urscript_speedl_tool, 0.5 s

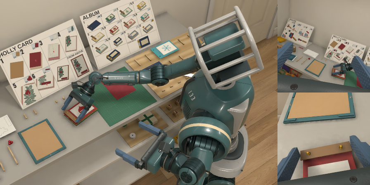R -308 1427 1112, -56 60 -57, -72 0 70, 94. L -14 960 655, -82 7 57, 57 -1 82, 110. Base. Camera 2287, 1 75 66, 100 -1 0

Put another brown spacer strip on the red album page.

speedl(in_tool([-0.005, 0.001, 0.003, -0.01, 0.00, -0.01]), a=5) # right
rq_move(14) # right
speedl(in_tool([0.000, 0.000, 0.000, 0.00, 0.00, 0.00]), a=5) # left
rq_move(0) # left
set_base([0.000, 0.000, 0.000])
